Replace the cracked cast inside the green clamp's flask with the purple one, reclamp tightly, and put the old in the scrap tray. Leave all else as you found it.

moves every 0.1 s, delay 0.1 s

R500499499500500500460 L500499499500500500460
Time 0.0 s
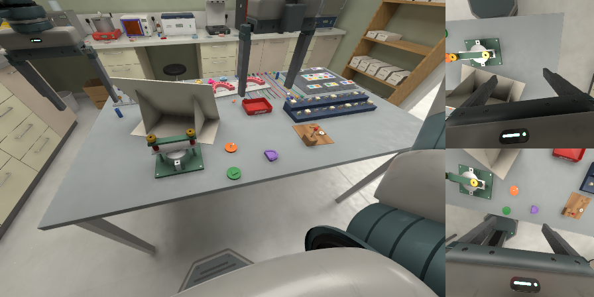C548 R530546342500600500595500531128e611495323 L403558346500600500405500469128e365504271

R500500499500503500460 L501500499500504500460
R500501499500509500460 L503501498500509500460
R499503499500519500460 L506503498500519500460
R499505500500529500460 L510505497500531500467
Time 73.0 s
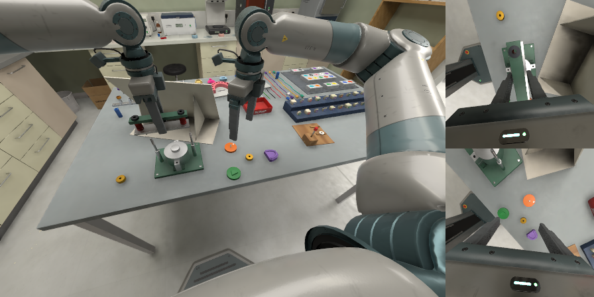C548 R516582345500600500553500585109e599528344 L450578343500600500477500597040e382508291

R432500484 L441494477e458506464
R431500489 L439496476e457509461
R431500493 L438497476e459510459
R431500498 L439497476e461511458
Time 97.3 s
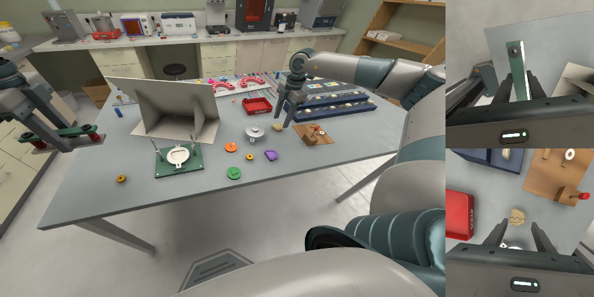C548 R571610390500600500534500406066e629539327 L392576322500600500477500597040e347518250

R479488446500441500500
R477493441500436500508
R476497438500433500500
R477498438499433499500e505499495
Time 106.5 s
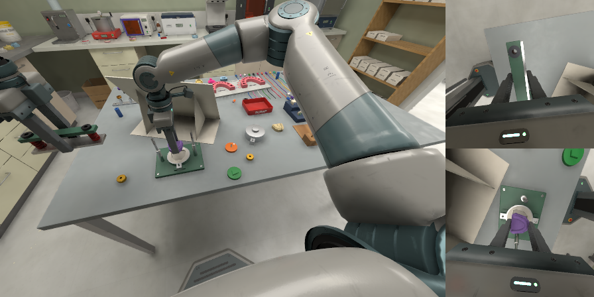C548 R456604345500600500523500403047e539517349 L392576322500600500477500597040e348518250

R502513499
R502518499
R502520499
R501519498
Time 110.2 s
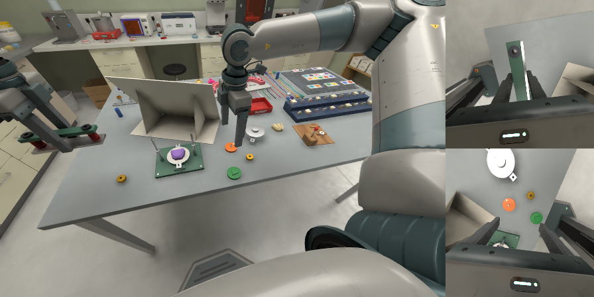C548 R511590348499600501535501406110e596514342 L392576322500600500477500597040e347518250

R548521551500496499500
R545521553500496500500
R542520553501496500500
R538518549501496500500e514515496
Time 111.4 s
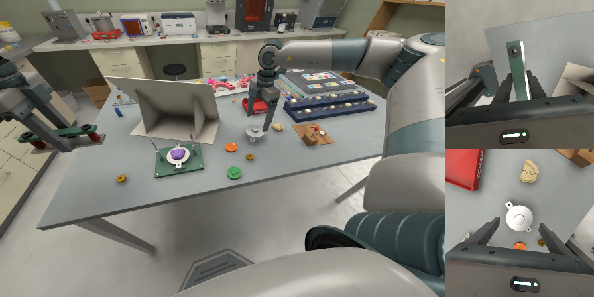C548 R540603381500600500544500410110e613528337 L392576322500600500477500597040e347518250

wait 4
R500499498
hold
hold
R500499499
hold
hold
R500505499
R501512499500499500500
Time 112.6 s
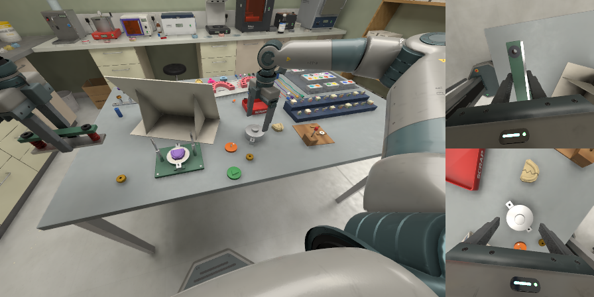C548 R540603381500600500544500410110e613528337 L392576322500600500477500597040e347518250

R501525499
R501535499
R501541499
R501540499
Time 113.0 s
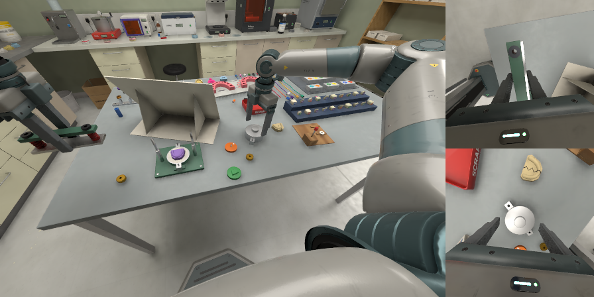C548 R540611381500600500545500410110e613531338 L392576322500600500477500597040e347518250

R501532499
R500521499
R500511499
hold
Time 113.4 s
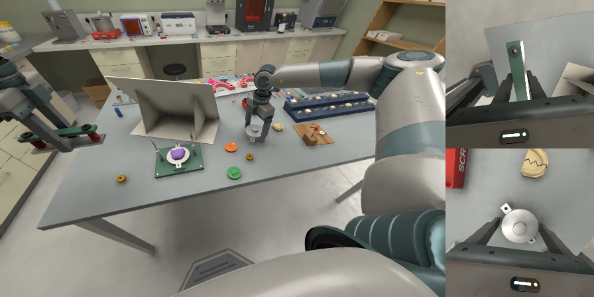C548 R540621381500600500545500410110e612536339 L392576322500600500477500597040e347518250

hold
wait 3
R501499498
hold
hold
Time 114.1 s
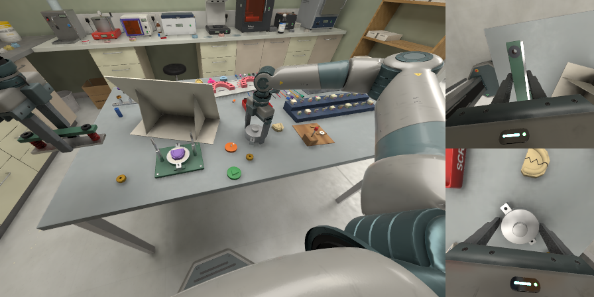C548 R540622381500600500545500410110e612537340 L392576322500600500477500597040e347518250

hold
R501499499500500501472
Re498498501
hold
hold
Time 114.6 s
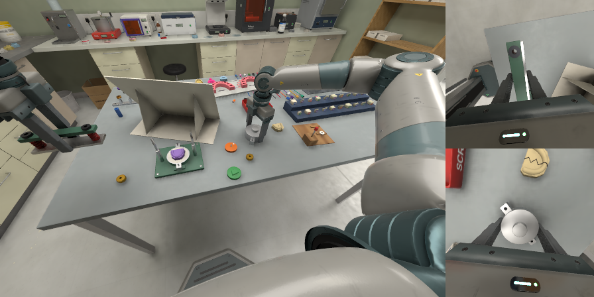C548 R540622381500600500545500410091e613537339 L392576322500600500477500597040e347518250

hold
R500499499500500500500
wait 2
R501494499
R501488499
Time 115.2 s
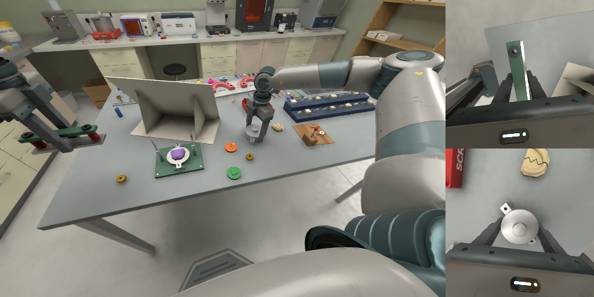C548 R540622381500600500545500410091e612536339 L392576322500600500477500597040e347518250

R500477498
R498468495
R493459488501498500500
R487454480500496500500
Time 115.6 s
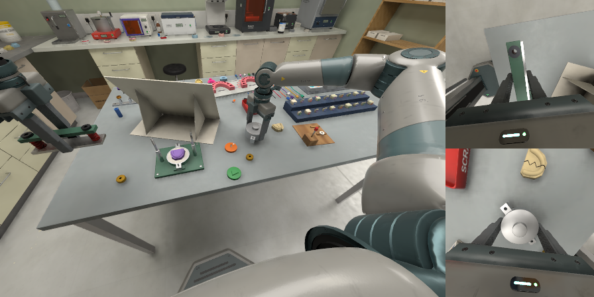C548 R540618380500600500544500410091e613534338 L392576322500600500477500597040e347518250

R479455470500494500500e492477500
R473458461500493500500e487476502
R467463452500491500500e485476503
R463465447500490500500e480476505
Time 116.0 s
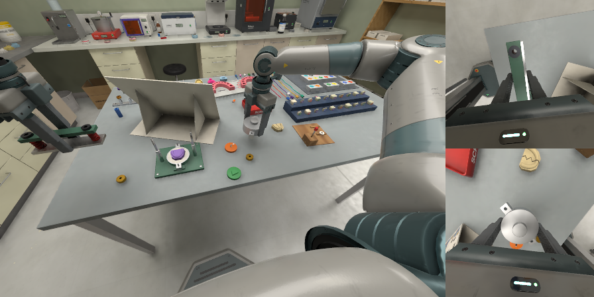C548 R534604373500600500549500413091e612528338 L392576322500600500477500597040e347518250

R460467445500489500500e475476507
R458468445499489500500e468475509
R454468449499489500500e460474511
R450469453499489500500e453474512
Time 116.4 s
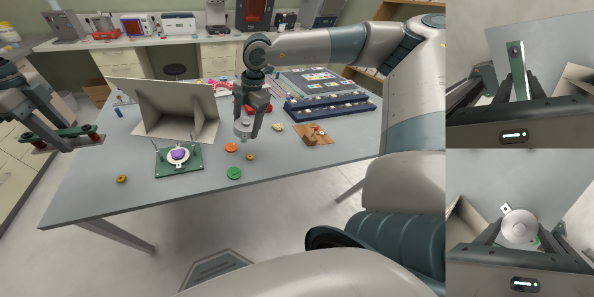C548 R522594357500600501559501419091e605520340 L392576322500600500477500597040e347518250

R444471460500489500500e445475513
R440474467500489500500e439477513
R435479477500489500500e433482513
R432484484500489501500e430486511
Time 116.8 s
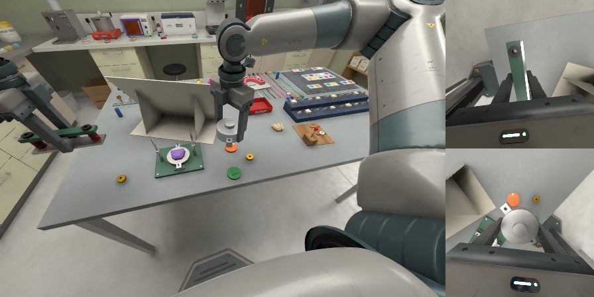C548 R505585344500600501568500427091e589512343 L392577322500600500477500597040e347518250

R429490493500489501500e428493510
R428494499500489501500e427498508
R428497504500489501500e427503506
R431500506500489501500e430506503
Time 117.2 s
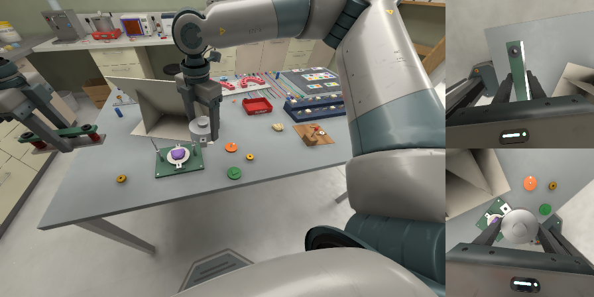C548 R483582341501600500576500435091e567508347 L392577322500600500477500597040e347518250

R439503507500490501500
R450505506501492501500
R464507505501494501500
R477507503501496501500
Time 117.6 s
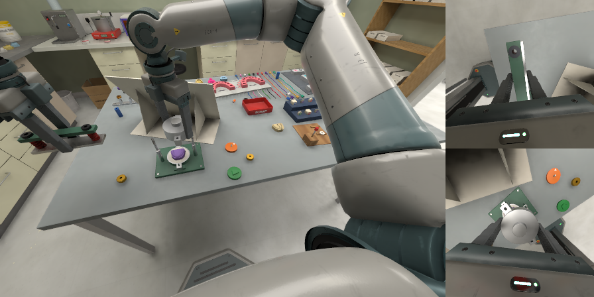C548 R462583343501600499583499444091e547509348 L392576322500600500477500597040e348518250

R489505502
hold
hold
R501498499
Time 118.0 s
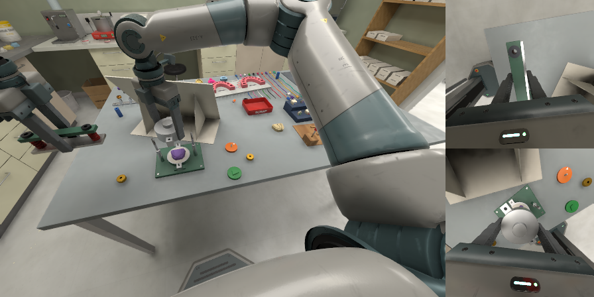C548 R456585344500600500585500447091e541511348 L392576322500600500477500597040e348518250

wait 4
R503498499
hold
hold
hold
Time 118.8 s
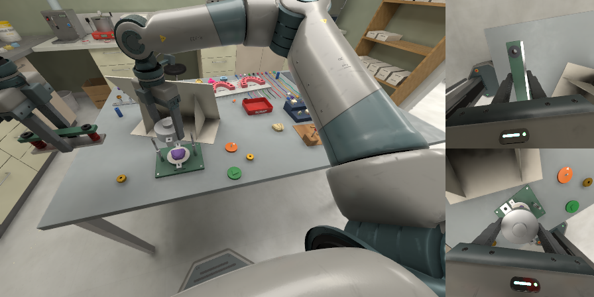C548 R456585344500600500585500447091e541512348 L392576322500600500477500597040e348518250

hold
R502503499
R502509499
R502520499
R501530498
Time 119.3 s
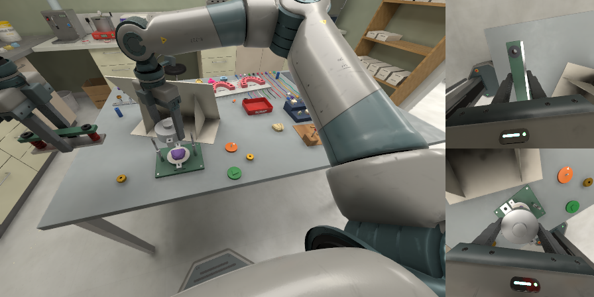C548 R456586344500600500585500447091e541512348 L392576322500600500477500597040e348518250

R501539498
R501545498e494525507
R501544498e494526507
R502540499e495524506
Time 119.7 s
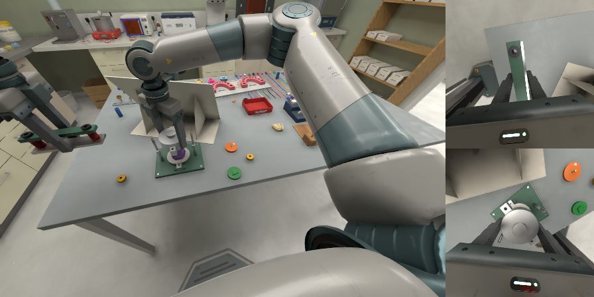C548 R456598344500600500585500447091e540519350 L392576322500600500477500597040e348518250

R501531499e495518504
R502523499
R501515499
R502511499
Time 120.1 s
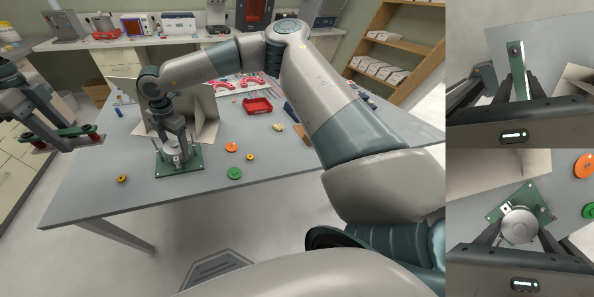C548 R456609344500600500585500447091e539525351 L392577322500600500477500597040e348518250

R502509499
R502507499
R501505499
R501502499
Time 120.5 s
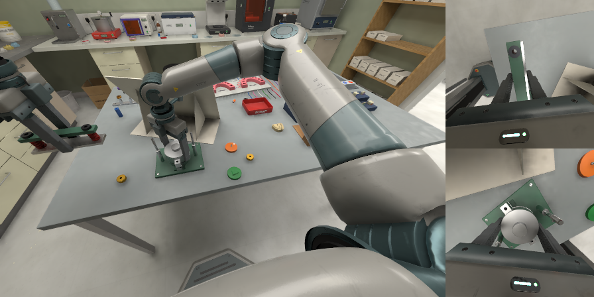C548 R456614344500600500585500447091e539527352 L392576322500600500477500597040e348518250

hold
hold
R502499499500500500518
R502498499
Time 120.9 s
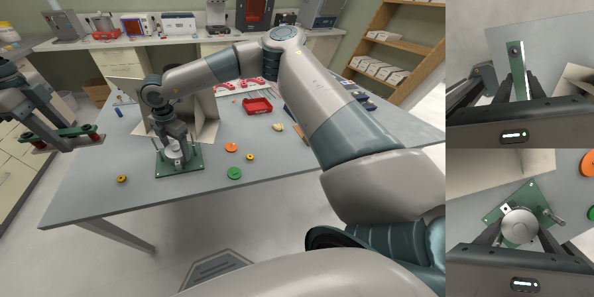C548 R456615344500600500585500447091e539527352 L392576322500600500477500597040e348518250

R502497499
R501495499
R501491499
R501485499
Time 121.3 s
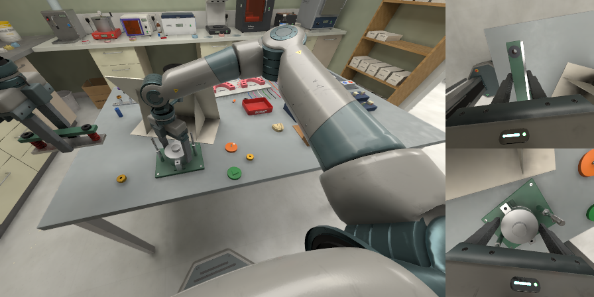C548 R456614344500600500585500447109e539527352 L392576322500600500477500597040e348518250

R501474499
R502463499 L502496499
R503451499 L507496501
R504442499 L514496503
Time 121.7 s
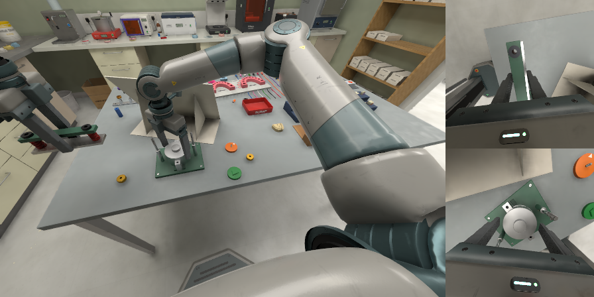C548 R456608344500600500585500447109e539524351 L392576322500600500477500597040e348518250

R510441498 L525497507
R518446496e518469492 L536497511
R531458495e529475495 L548497516
R544469494500500500460 L556497519
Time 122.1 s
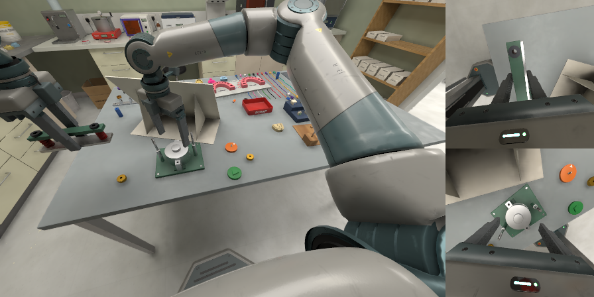C548 R458590344500600500585500447109e543514349 L398577324500600500477500597040e350517254

R556481492500500500460 L562497521
R564490491500500500460 L563498521e534488546
R569495492500500500479 L564498521e537489546
R571497494 L564498521e540489545
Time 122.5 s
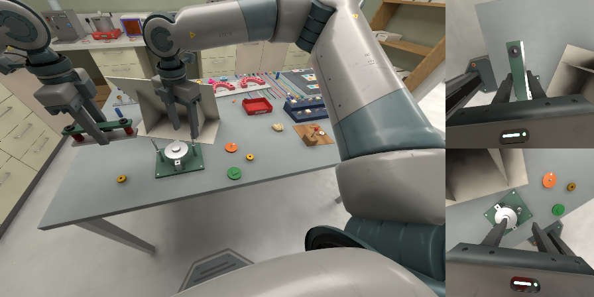C548 R473583342500600501585501447069e558510348 L416577330500600500477500597040e359514268

R572498498 L563498521e543491545
R572498502 L563498521e545491543
R571499507 L562499520e545494541
R570499511 L559500519e544497538
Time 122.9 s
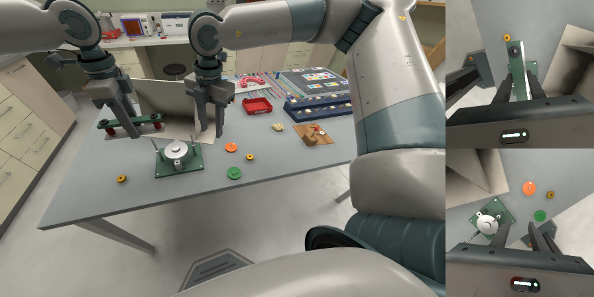C548 R495582341499600501585501447048e580511346 L435578337500600500477500597040e371510282

R565503513 L550505516e539501533
R559507514 L539509513e531505526
R547512512 L526514508e520509519
R536514509 L515516504e511510513
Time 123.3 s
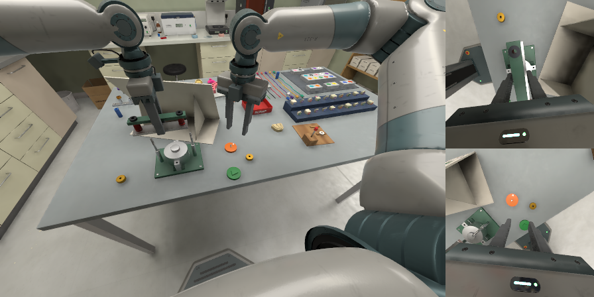C548 R516583345499600500585501447048e601515340 L452580343499600500477500597040e383509292

R523515505 L506515501e505509508
R512514502 L501511499e502507505
R505510500 Le501505503
R502505499
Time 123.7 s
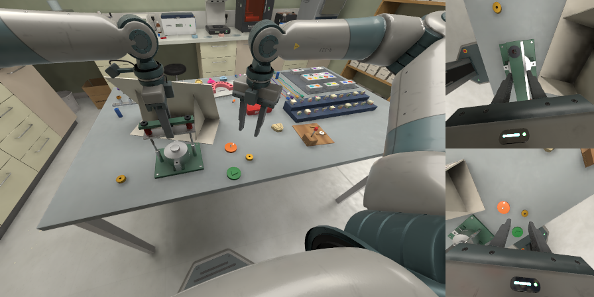C548 R525588348499600500585501447048e610520337 L456585344500600500477500597040e386512295

hold
hold
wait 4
R498498498 L498497498
R497498498 L497497498
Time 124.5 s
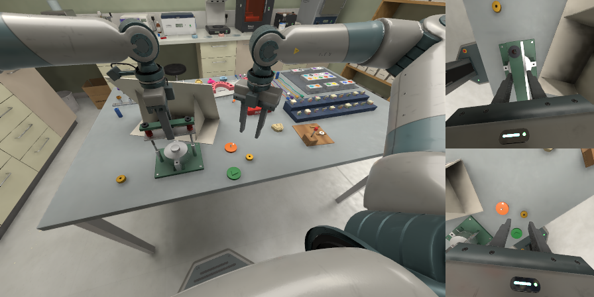C548 R526590348500600500585500447048e610521337 L456587344500600500477500597040e386513296

hold
hold
hold
hold
hold
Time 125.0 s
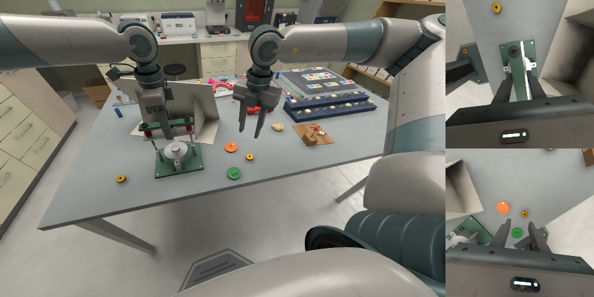C548 R525590348500600500585500447048e610521337 L455587344500600500477500597040e386513295

L500498498
L500499498
L500501498
L499502499
L499502499
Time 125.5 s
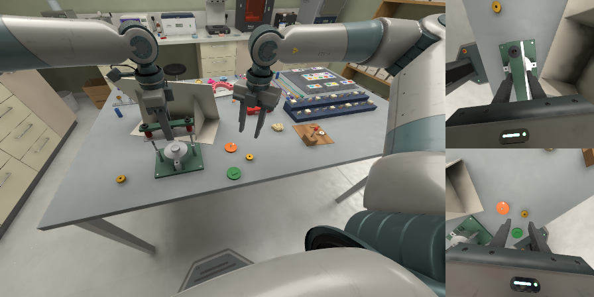C548 R525590348500600500585500447048e610521337 L455588344500600500477500597040e386513295

L499502499
L500502498
L500502498
L500503498
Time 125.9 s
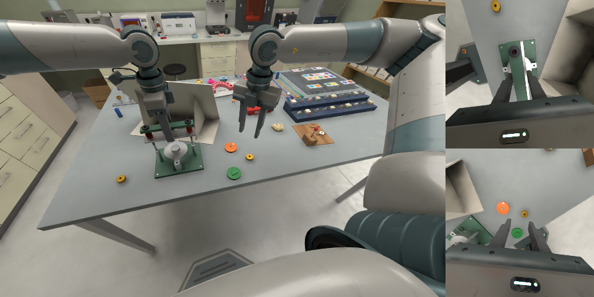C548 R525590348500600500585500447048e610521337 L455589344500600500477500597040e385514296

L500504498
L499504498
L499504499
L499504499
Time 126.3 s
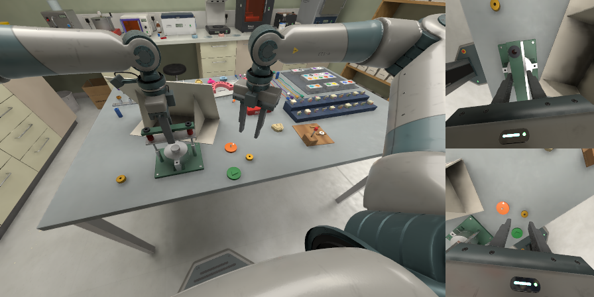C548 R525590348500600500585500447048e610521337 L455592344500600500477500597040e385516296

L500504499e501503502
L500504498e501503502
L500504498e501504502
L499503498e501504502
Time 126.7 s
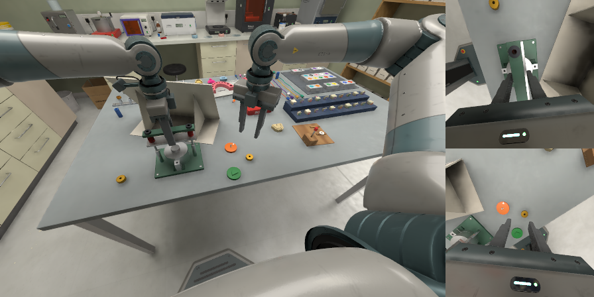C548 R525590348500600500585500447048e610521337 L455594344500600500477500597040e385517297

L499502498e501504502
L499501499e501502501
Le501502501
L500499498
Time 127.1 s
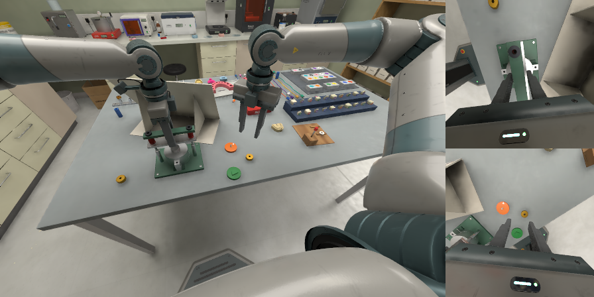C548 R525589348500600500585500447048e610521337 L455596344500600500477500597040e385518297

L500498498
L500499498
L500500499
L500500499
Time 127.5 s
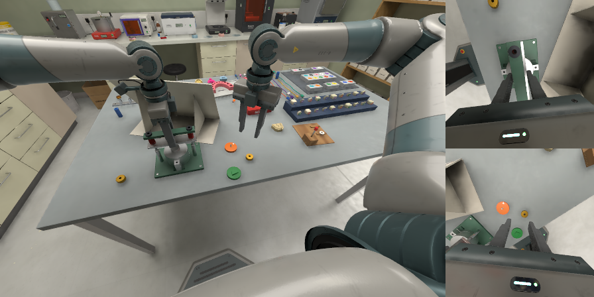C548 R525589348500600500585500447048e610521337 L455596344500600500477500597040e385518297

L500501499
L499501498
L499501498
hold
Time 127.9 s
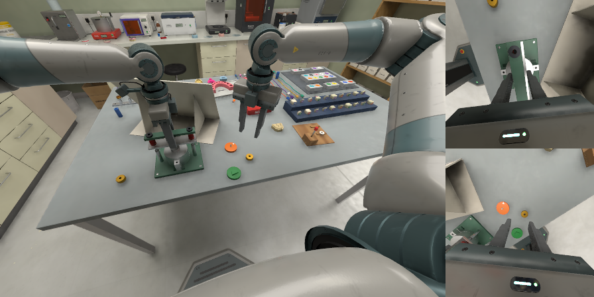C548 R525589348500600500585500447048e610521337 L455597344500600500477500597040e385519297

L500499499
hold
hold
hold
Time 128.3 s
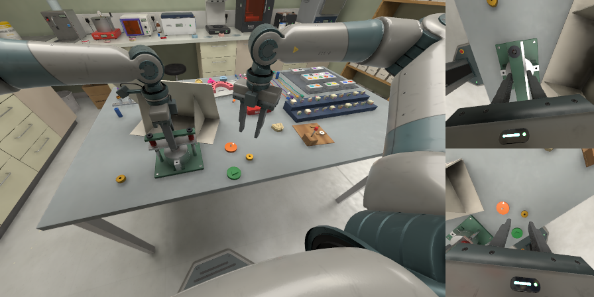C548 R525589348500600500585500447048e610521337 L455598344500600500477500597040e385519297

hold
L499498498
L499499498
L499502498
L500504498
L500506498
